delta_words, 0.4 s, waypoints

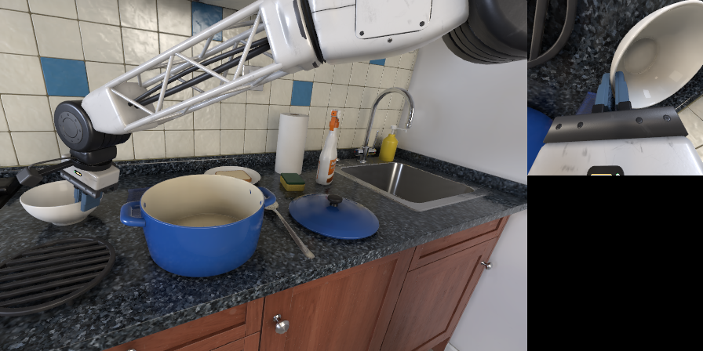R -368 278 497, -30 95 11, -89 -32 31, 6. Camera 338, 3 35 94, 100 -8 0

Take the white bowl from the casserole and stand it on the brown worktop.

R down 3 tipaway 0 open 25
